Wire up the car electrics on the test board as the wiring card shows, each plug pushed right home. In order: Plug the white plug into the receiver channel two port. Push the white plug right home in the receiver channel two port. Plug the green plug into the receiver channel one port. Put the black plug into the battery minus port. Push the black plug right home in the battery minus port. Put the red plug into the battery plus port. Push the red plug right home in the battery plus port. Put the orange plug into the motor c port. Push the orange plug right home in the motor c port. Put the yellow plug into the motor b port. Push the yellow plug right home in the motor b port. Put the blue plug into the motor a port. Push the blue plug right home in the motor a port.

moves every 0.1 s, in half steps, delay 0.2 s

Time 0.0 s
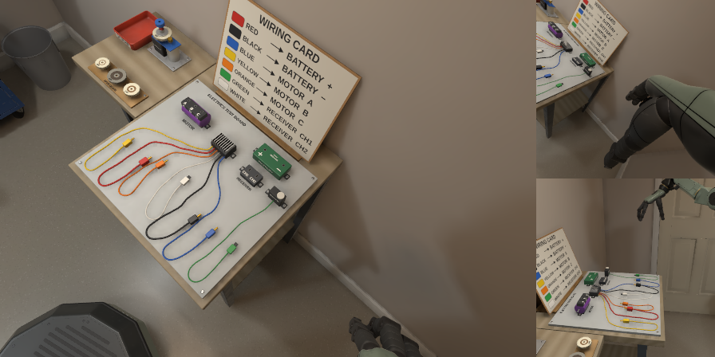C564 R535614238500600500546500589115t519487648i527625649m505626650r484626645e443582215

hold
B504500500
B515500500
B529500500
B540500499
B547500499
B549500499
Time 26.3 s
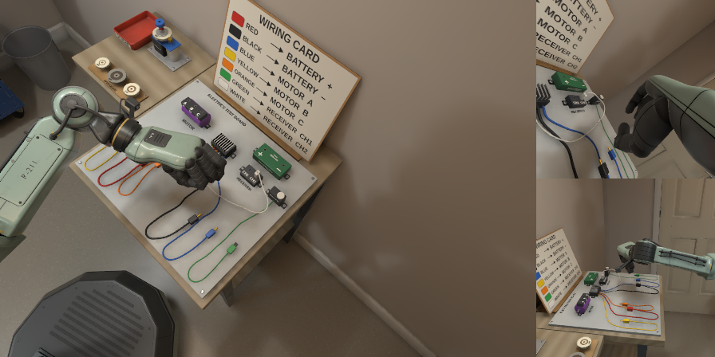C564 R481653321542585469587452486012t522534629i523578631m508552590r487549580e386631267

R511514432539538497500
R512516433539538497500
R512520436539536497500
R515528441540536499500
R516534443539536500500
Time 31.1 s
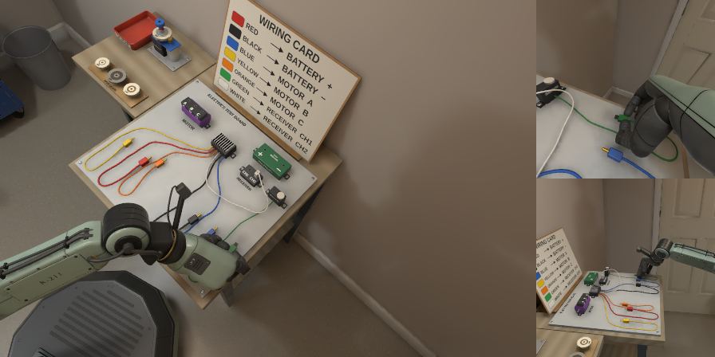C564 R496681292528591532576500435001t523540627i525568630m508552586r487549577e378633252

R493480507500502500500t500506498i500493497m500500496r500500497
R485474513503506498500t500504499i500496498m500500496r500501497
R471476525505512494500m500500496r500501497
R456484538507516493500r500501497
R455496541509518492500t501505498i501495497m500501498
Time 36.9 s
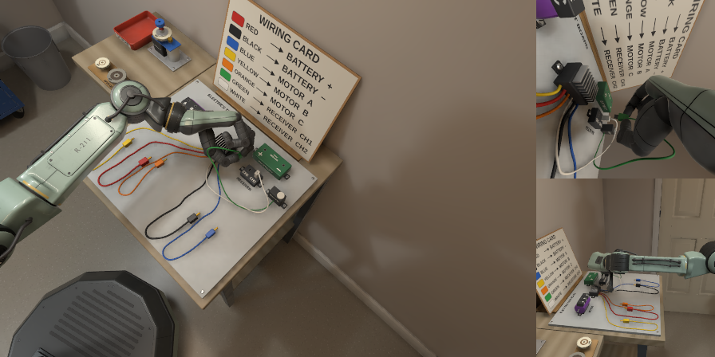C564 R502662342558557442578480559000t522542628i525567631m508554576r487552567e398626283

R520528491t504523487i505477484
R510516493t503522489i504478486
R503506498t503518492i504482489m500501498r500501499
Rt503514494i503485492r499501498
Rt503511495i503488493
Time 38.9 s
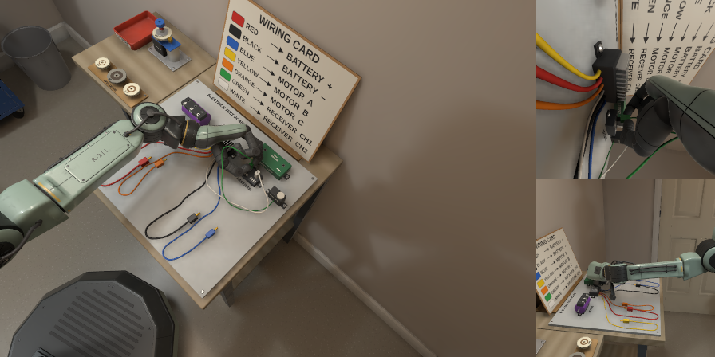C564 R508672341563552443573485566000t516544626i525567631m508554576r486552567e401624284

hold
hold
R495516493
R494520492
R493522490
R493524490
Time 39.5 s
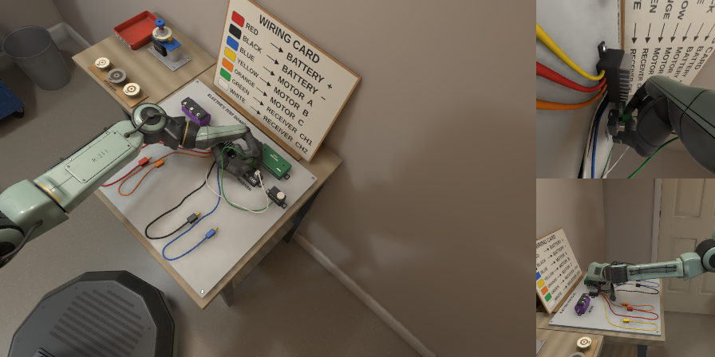C564 R508673341563552443573485566000t515546624i524567631m508554576r486552567e401624284

hold
hold
hold
R493514490t511518493
R494508492
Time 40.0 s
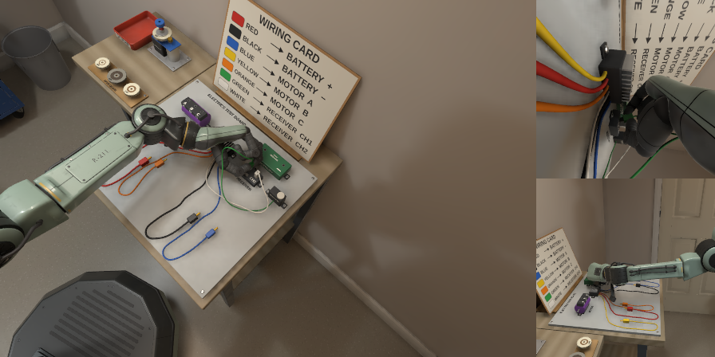C564 R508674341563552443573484566000t513547623i524567631m508554576r486552567e401624285

R495504493
R495500493
R497494495
R499490498
R503486501t510518493i505477484
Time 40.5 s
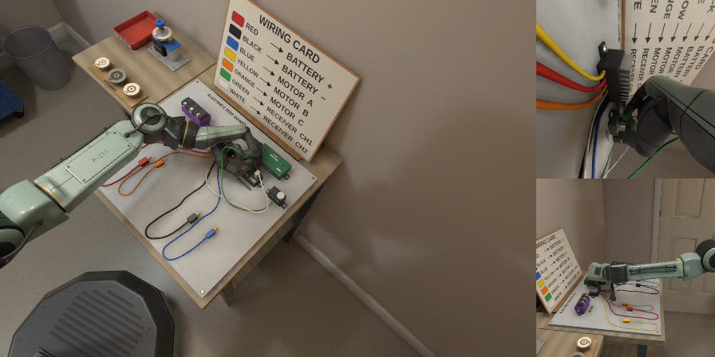C564 R507673341562553442574485566000t514546624i524567632m508554576r486552567e401625284

R502488503t510514495i504481487m500501499r500501499
R501494502t509510498i503484491m500501498r500501498
Rt509507499i502487492
Rt508508498r500499500
Rm500499501
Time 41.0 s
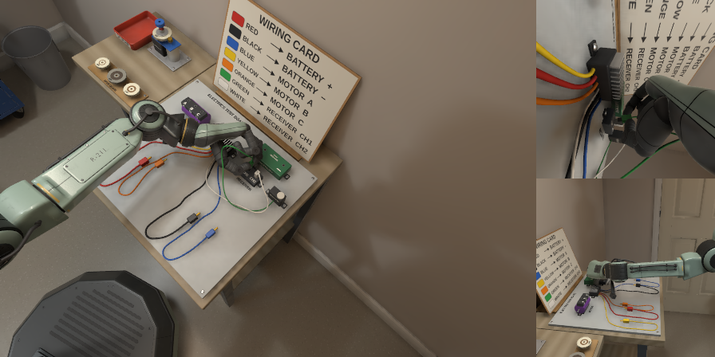C564 R507670341563552442573486566000t516545625i525567632m508555575r486553566e401625284

hold
hold
R501502502
R501506502
R501506502
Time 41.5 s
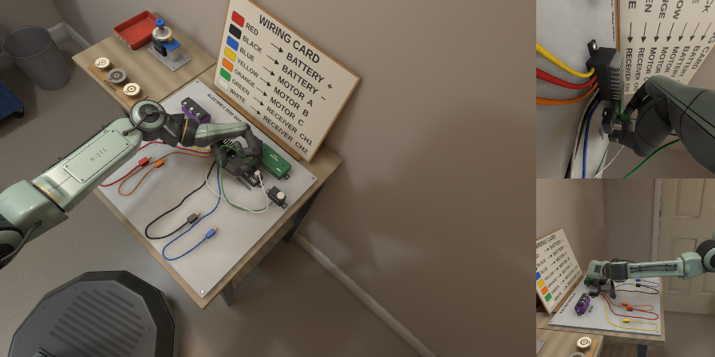C564 R507670341563552442573486566000t519542627i524567632m508554575r486552566e401625284

R500506500
R500506500
R500506500
hold
Rt505514495i503484490m500500501r500500501
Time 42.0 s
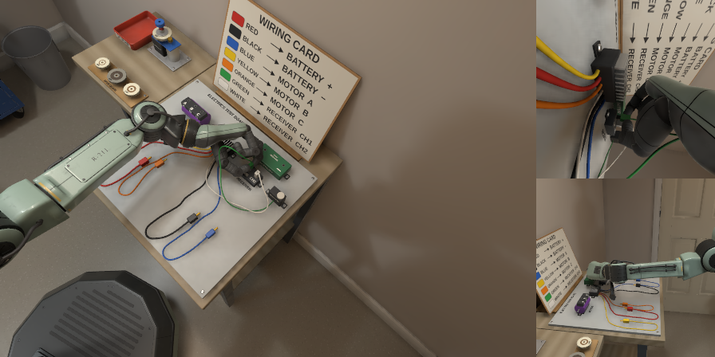C564 R508672341563552442573486566000t519542627i524567632m508554575r486552566e401624284

Rt505516493i504482488
Rt506518492i504480487
R499504498t506520491i504478485
Rt507523488i506475482
R501502497
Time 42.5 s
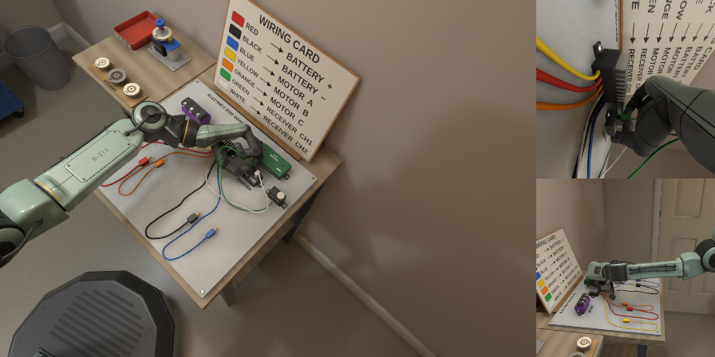C564 R508672341563552442573485566000t518543627i524567632m508554576r486552567e401624284

Rt507519491i505478485m500500499
R501500497t506515494i504482488m500501498r500501498
R499502496t506511497i503486492
Rt505510497i503487492r500500499
R501504497t505513495i503484490m500500501r500500501
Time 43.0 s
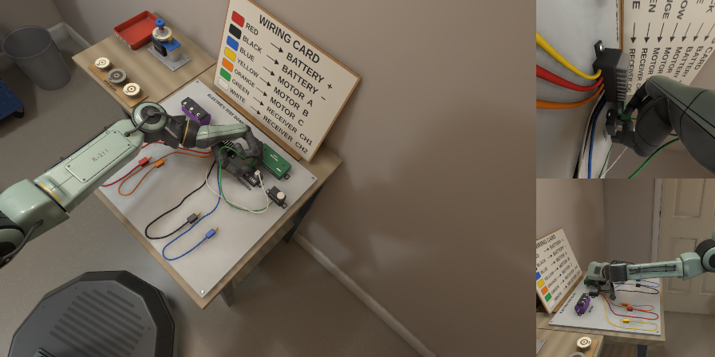C564 R508672341563552442573485566000t518543626i524567632m508554575r486552567e401624284

Rt505516493i501482488
Rt506518492i502480487m500499501r500500501
Rt507520490i504478485
Rt507522489i504476483
Rt507523488i506476482
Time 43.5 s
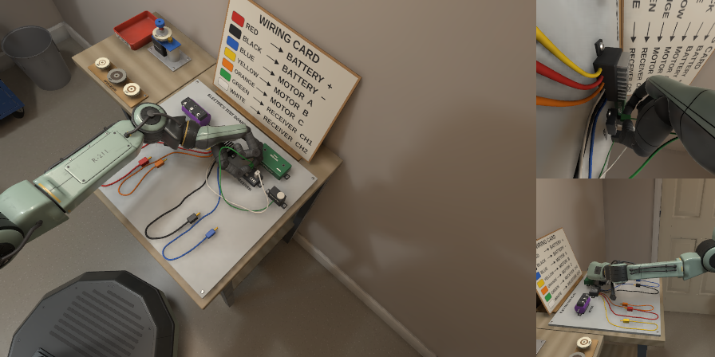C564 R508672341563552442573485566000t518543627i526567632m508555575r486552567e401624284

R499506498
R499510498
R498512497
R498514497
R497518495
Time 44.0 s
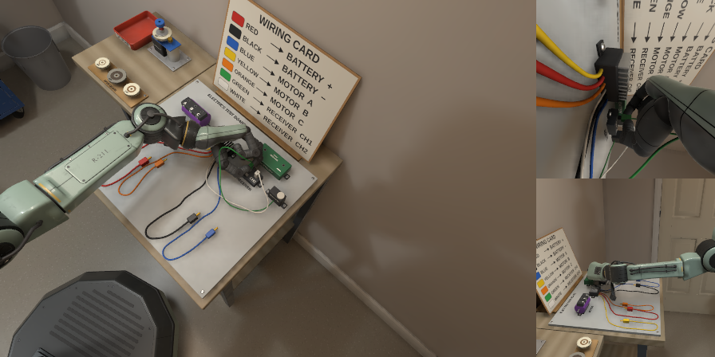C564 R508673341563552442573485566000t517543626i524567632m508554575r486552567e401624284

R497520495
hold
hold
hold
R494516492502500499500
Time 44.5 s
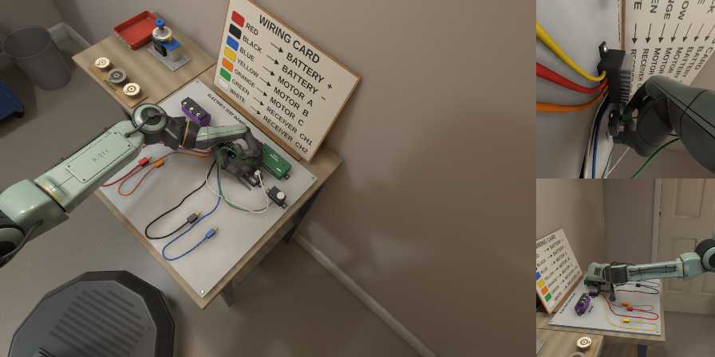C564 R508673342563552443573485566000t516545625i524567632m508554575r486552567e402624285

R493518490505500497500
R493518490505500494500
R493518490505500494500
R493518490505500494500
R492518488505500494500
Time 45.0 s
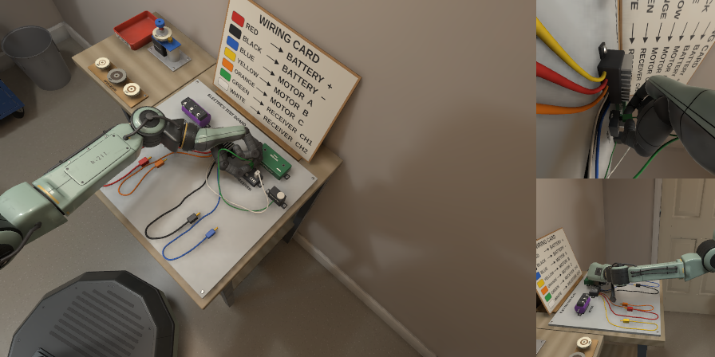C564 R508673341565553445573479566000t515545625i524568632m508554575r486552567e401625283

hold
hold
hold
R493520490499494498500
R493520490501486497500
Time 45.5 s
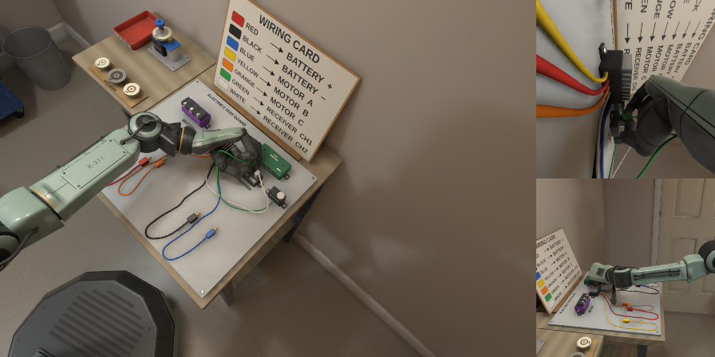C564 R507673341567552448571473565000t515546625i524568632m508554575r486552567e400625282

R495518489502484499500
R493516490502486499500
R494514492502496496500
R494514492502506496500
hold
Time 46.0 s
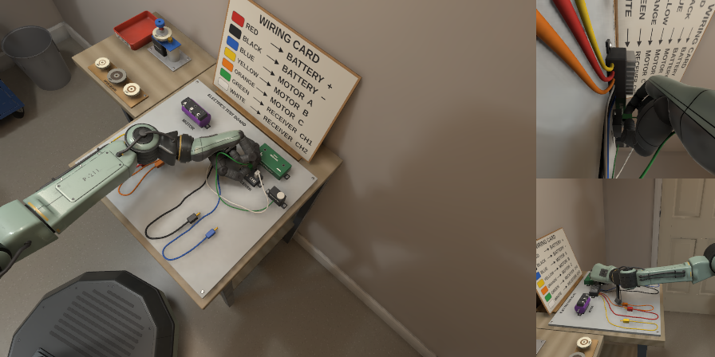C564 R507674341573552456564470571000t516546625i524568632m508554575r486552567e397628277

R495514493498502501500
hold
hold
R498504497t508517492i505477484m500500501r500499502
R499496498t507506498i503489492m500499506r500498505
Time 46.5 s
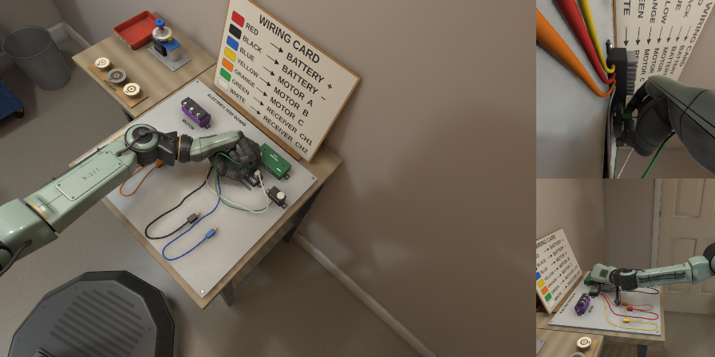C564 R507675341573552455566468568000t516546625i524568632m508554575r486552567e397627278

R499496498t505494502i500504497m500499507r500498507
R499496498t504490504i498510499m500498510r500496509
R498494501t504489504i498510499m500499509r500498508
R495492503t502491502i498507500
R484488509t502494501i499502500
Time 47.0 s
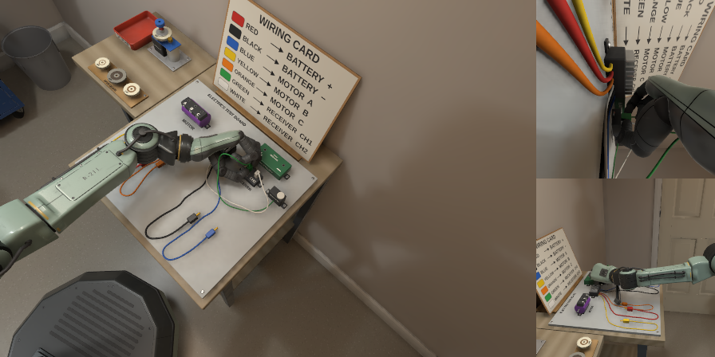C564 R507674341572552454566469569003t521540627i524573630m508552583r486549575e397627277

R466482518t501497500i500499500
R443468530t500502499
R425458532506504501500t499503499
R428458523522516504500
R436462510538528505500
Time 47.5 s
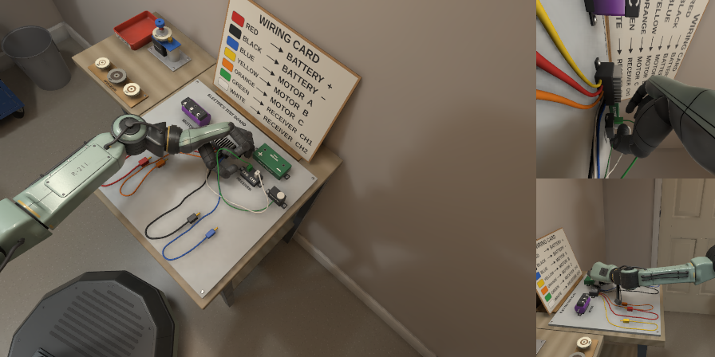C564 R500669345572552454566469569014t523532629i523579630m508552589r486548580e393628276

R442464494546534507500
R443466481547534509500
R447470466547534509500
R454474454547536509500
R461480444546536507500
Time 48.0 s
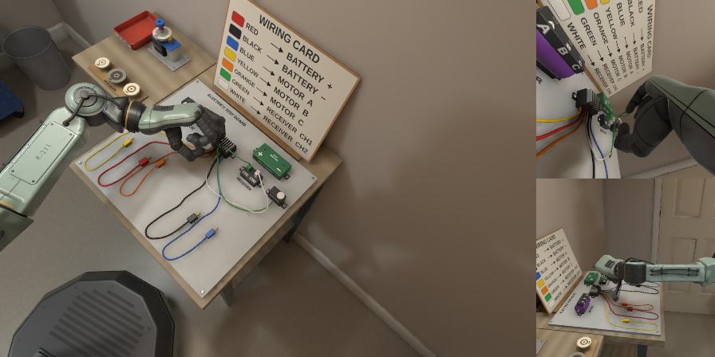C564 R481659346559570460580454538012t522534629i523578630m508552589r486548580e388629275

R467486435545534508500
R474490431546534510500
R479496427547536509500
R485502425546536507500
R488510426545534508500
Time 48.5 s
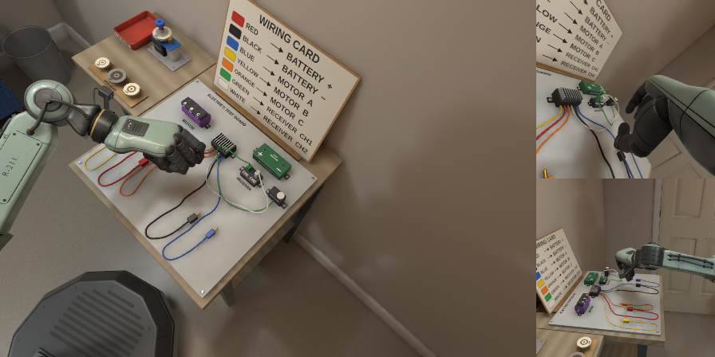C564 R470655331542589481589455490012t522534629i523578630m508552589r486548580e383632264

R490518426546534507500
R494528429546534507500
R499542440545534508500
R501552453542532508500
R504556471535526505500
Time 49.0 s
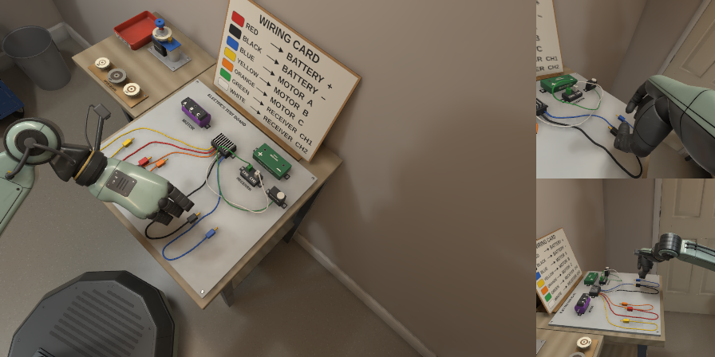C564 R466659312534594511581478445012t522534629i523578630m508552589r486548580e375632248

R505554487525518505500
R505532497513510501500
hold
R500500500
hold
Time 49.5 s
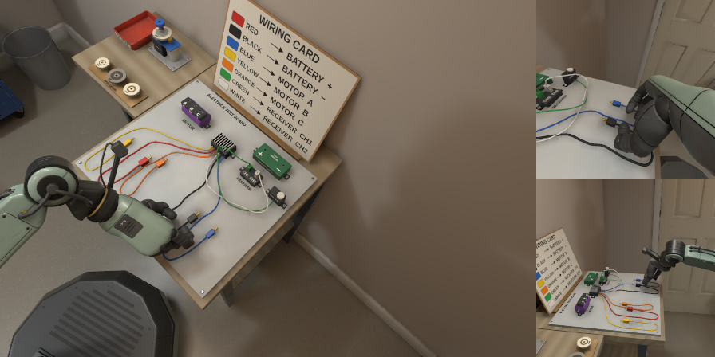C564 R467672306533589531567500426012t522534629i523578630m508552589r486548580e370632242

R501502502498498501500
R511508509500490500500
R524516517500482500500
R523524516500482500500
R516528513500484500500
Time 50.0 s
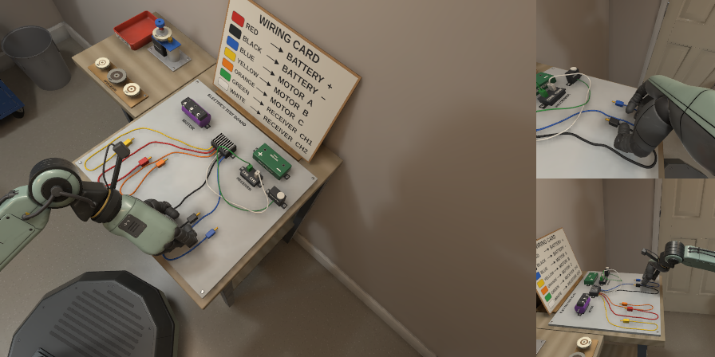C564 R469673307532589532571500430012t522534629i523578630m508552589r486548580e370632243

R507526507
R504520502
R500510500
R500504500
hold
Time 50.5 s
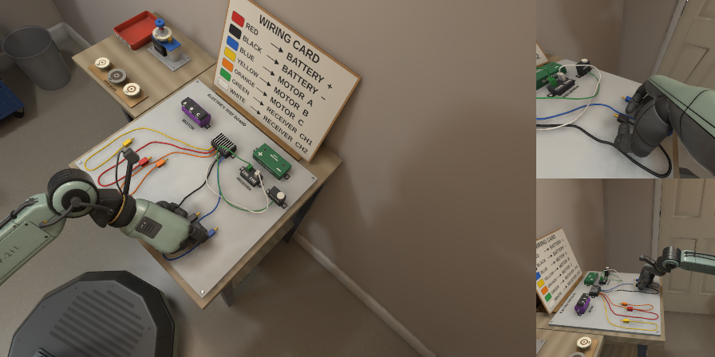C564 R472680310528589535577500437012t522534629i523578630m508552589r486548580e370632244

hold
hold
hold
hold
Rt500502500i500497500
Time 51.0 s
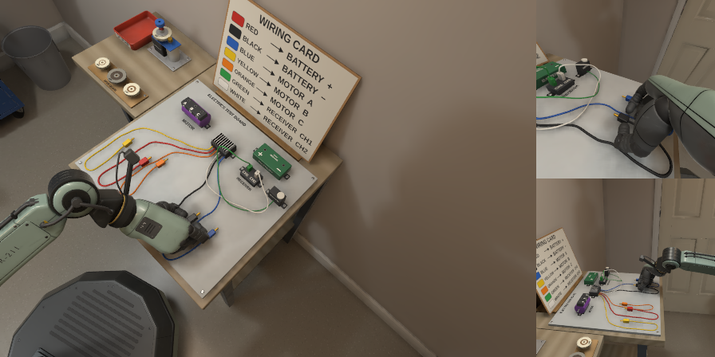C564 R472680310529589535577500436012t522534629i523578630m508552589r486548580e370632244

Rt500503500i500495500
Rt500503500
Rt500503500i501495500
Rt500503500i501495500
Ri501495500
Rt500503500i500495500
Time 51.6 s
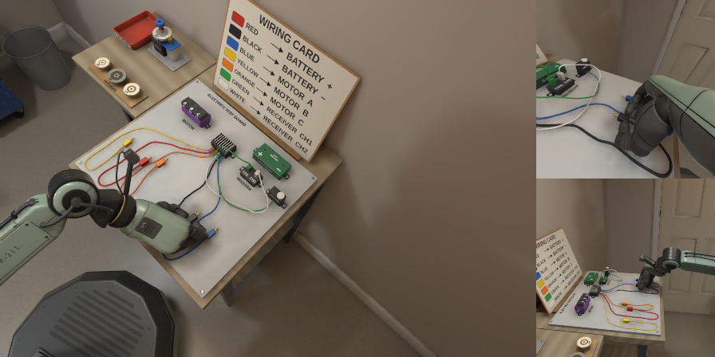C564 R472680310529589535577500436006t522537629i524573630m508552589r486548580e370632244

Rt501506496i501493496m500501498r500500499
Rt502515492i503486491m500500496r500500496
Rt503524486i505477485
Ri504478486m500500496r500500496
Rm500500496r500500497
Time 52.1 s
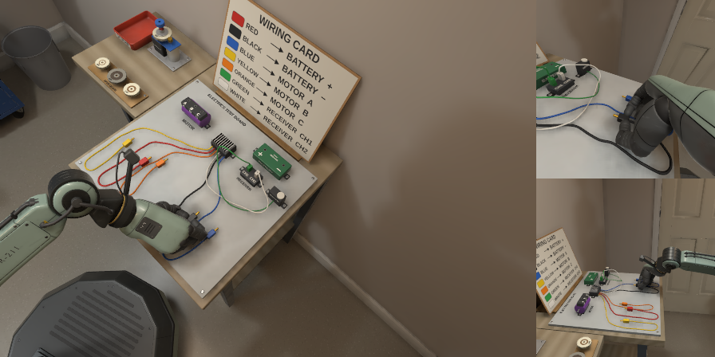C564 R472680310529589535577500436001t522540628i525568630m508552587r486548578e370632244

Rm500500496r500500497
Ri505477484m500500496r500501497
Rm500500496r500501497
hold
Rm500501497r500501497
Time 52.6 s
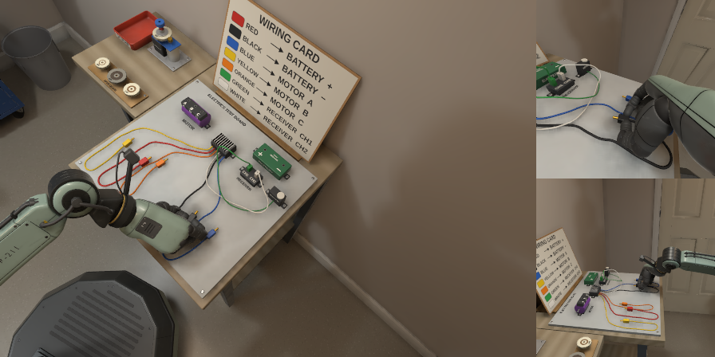C564 R472680310529589535577500436000t521541628i525568631m508552581r486549572e370632244

hold
R500490500500498500500
R501474502497498499500m500501499r500502499
R507456507486492497500
R514442517471478493500
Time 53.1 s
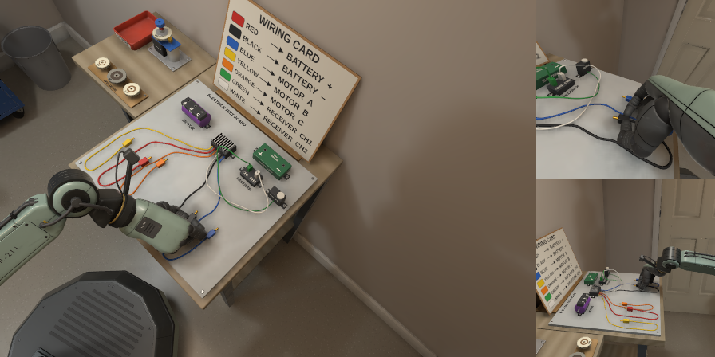C564 R472679310528589535578500437001t520541628i524568631m508553577r486550568e370632244

R522440524460470491500
R529442531457468491500
R535448537454468490500
R538454541454470490500
R542462544457470491500
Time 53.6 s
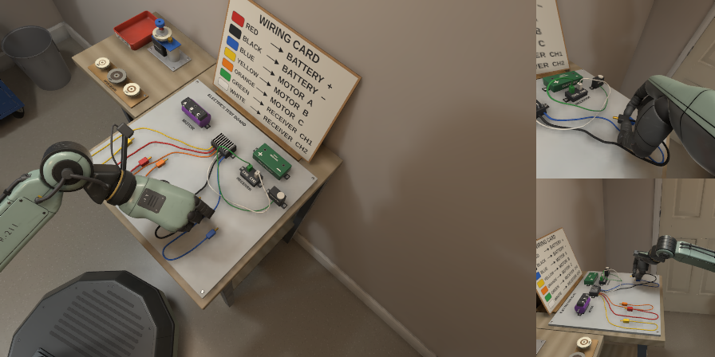C564 R477665314529594515588480457001t520541628i524568631m508554576r486552568e376633250

R546468546457468491500
R547476547457468491500
R549480546459468490500
R552486547458468488500
R552494547456468489500
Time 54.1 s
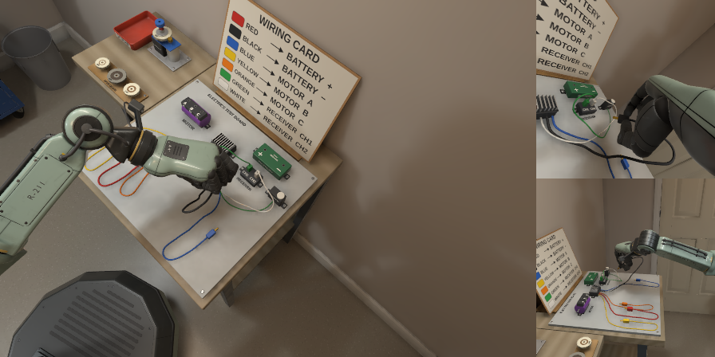C564 R489654325538591484592461498001t520541628i524568631m508554576r486552568e387631264

R554500546457468491500
R554504543457468491500
R555510540459466490500
R553516538459466490500
R554522533457468491500
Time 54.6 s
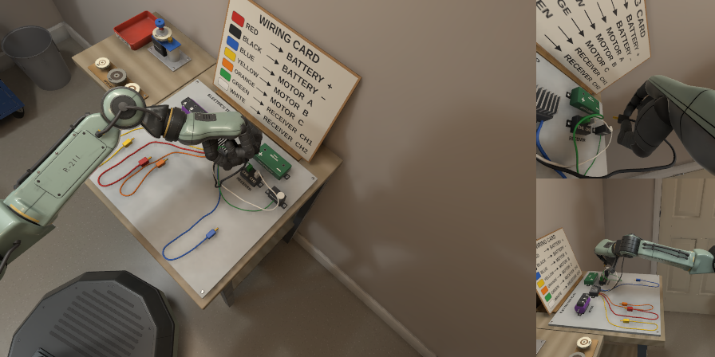C564 R505652337554575462582462542001t520541628i524568631m508554576r486552568e396628275

R555530530457468491500
R555538523462468490500
R550544512468472493500
R540544501478482496500
R528536495
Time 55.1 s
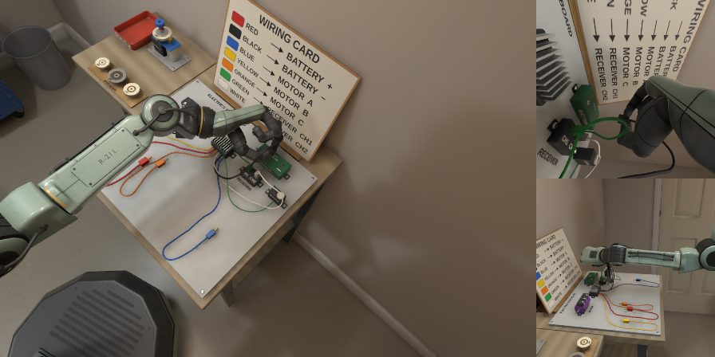C564 R521658346573551455561480577001t520541628i524568631m508554576r486552568e405624282

R516526491
R507512495
hold
R499500498500498500500
hold
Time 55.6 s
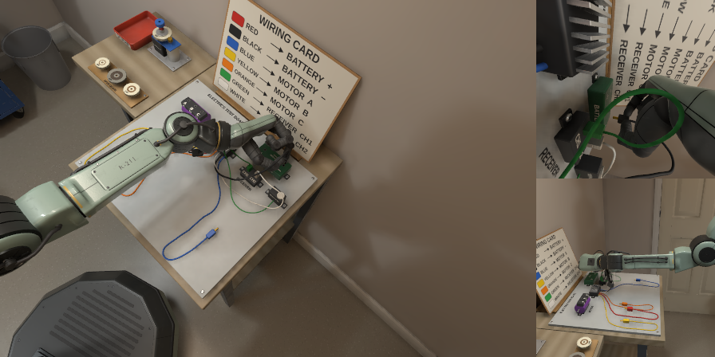C564 R528665346578545456555487583001t520541628i524568631m508554576r486552568e409622284

hold
hold
R500504500
R502508499
R502510499
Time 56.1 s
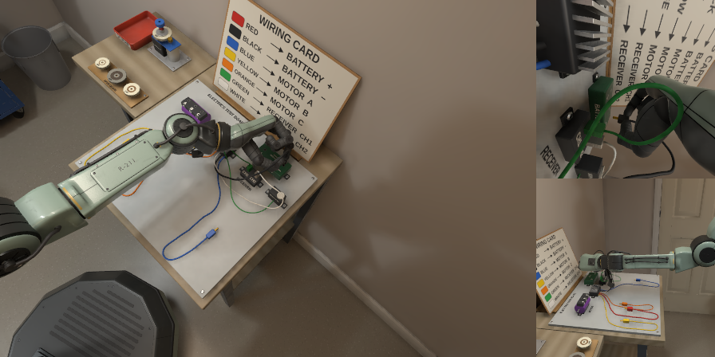C564 R528665346578545456554487583001t520541628i524568631m508554576r486552568e409622284

R500510500
R500510500
R498510501
R500512500
R500514500
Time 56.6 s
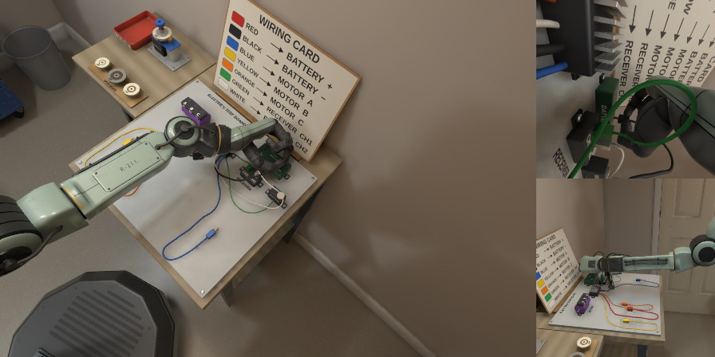C564 R528668345578545456554487583001t520541628i524568631m508554576r486552568e410622284

hold
hold
hold
R500504500t504517491i504482488
R500500500t501506498i501493497
Rt500499500i500501500
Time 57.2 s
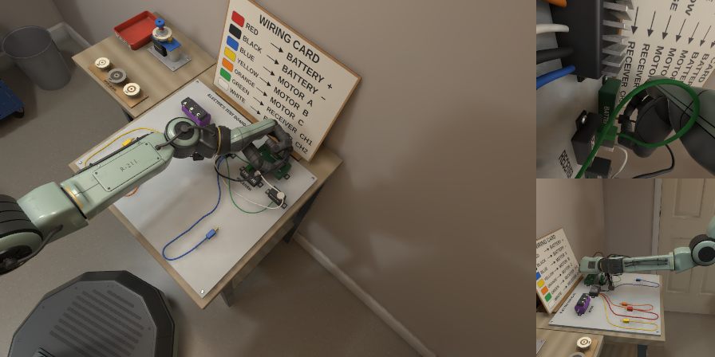C564 R528669346578545456554487583001t520541628i524568631m508554576r486552568e410621285

R500498500
Rt500499500i500501500
R502496499t500499500i500501500
R503490498506500501500t500497500i499503500
R504484495512500504500t501494501i499507499m500499504r500499503
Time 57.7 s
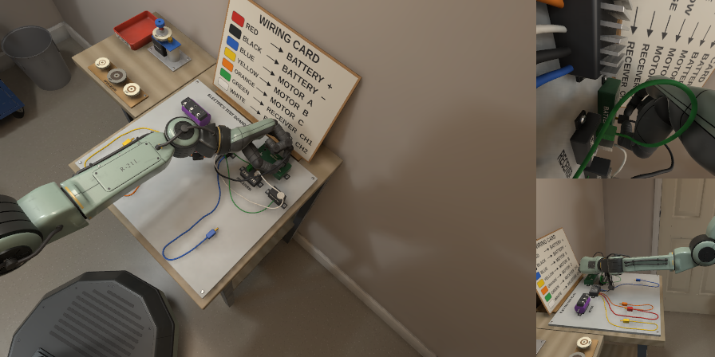C564 R528669346578545456554487583004t519539628i524570632m508554576r486552568e410622284

R503482493513498505500t502496500i499505499m500499507r500499506
R504480495512498504500t502499500m500500507r500499506
R501488497t502502500m499500507r500499506
R500496500m499499506r500498505
Rm500499505r500498505
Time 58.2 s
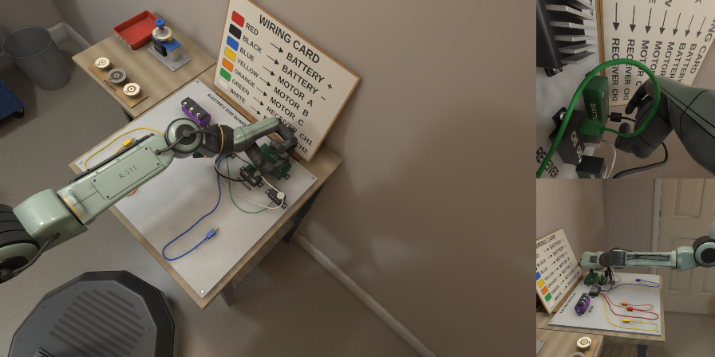C564 R529664345577551462554481582011t521535628i523576631m508553583r486551574e409623281

Rt500501500
Ri500498500
Rt500504500i501495500
R500502500i501495500
Ri500495500
Rt500502500i500495500
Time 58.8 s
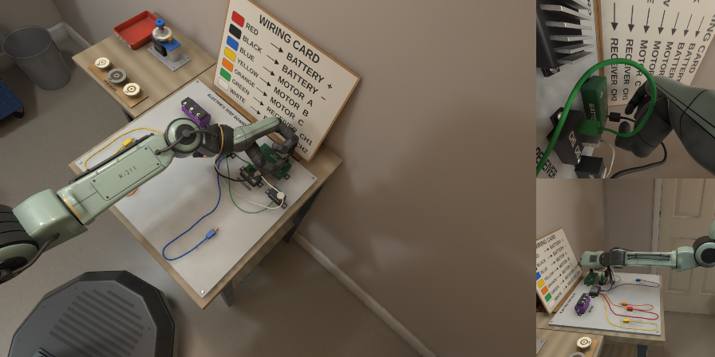C564 R529664345577551462554481582007t522537629i524574631m508552589r486548580e409623281

Rt500502500i501495500
Rt500503500i501494500
Rt500504500i501495500
Rt500504500i500495499
Rt500504500i500495498
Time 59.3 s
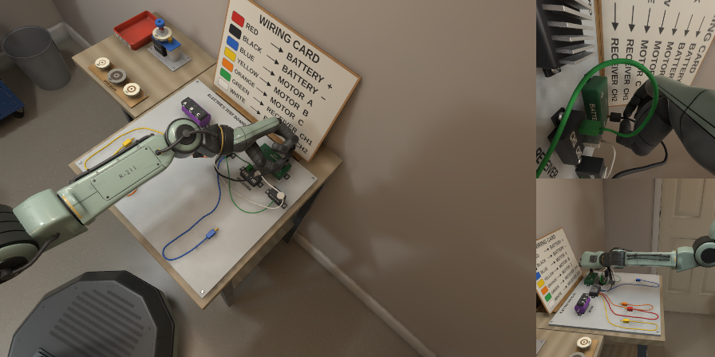C564 R529665345577551462554481582000t522542629i525566631m508552589r486548580e409623281

Rt500505499i501495498
Rt500505499
Rt501509495i502491494m500500499r500500498
Rt502518489i503483488m500500496r500500496
Rt504524484i505477482
Rm500500496r500500496
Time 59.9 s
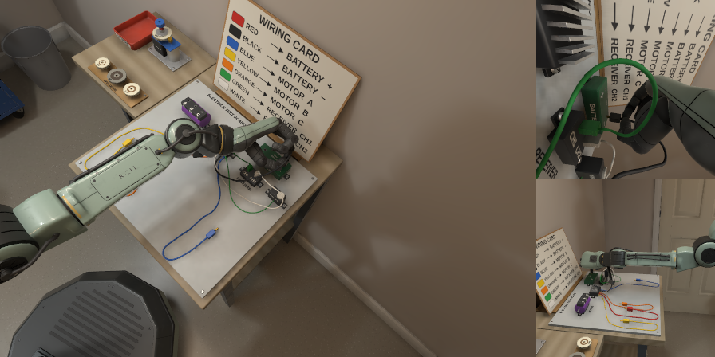C564 R529665345577551462554481582000t522546629i525563631m508552589r486548579e409623281

Rt503523485m500500496r500500497
Ri505479484m500500496r500500497
Rm500500496r500501497
Rm500500496r500501497
R500502500m500500496r500501497
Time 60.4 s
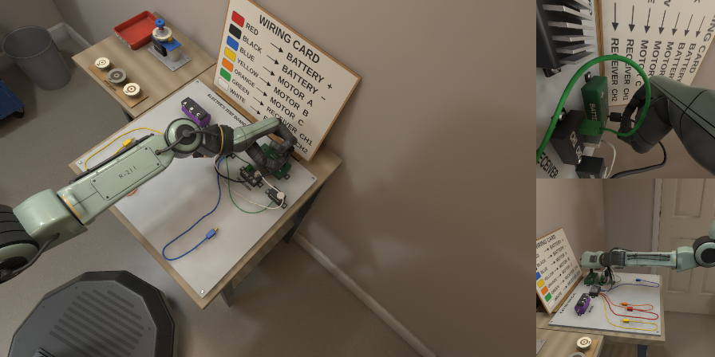C564 R529665345577551462554481582000t523548628i526561630m508552582r486548573e409623281

R500506500m500501497r500501497
R500510500m500501498
R499516498m500501499r500502498
R498524497500500500500m500501499
R498530497
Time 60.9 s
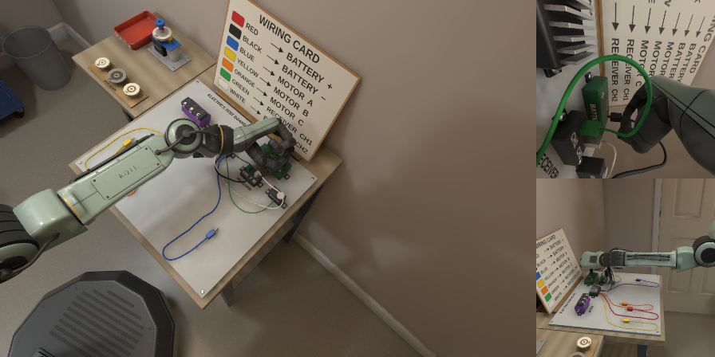C564 R529665345577551462554481582000t523548628i525561630m508553577r486550568e409623282

R498534497
R499530496
R500532493
hold
Rt503522486
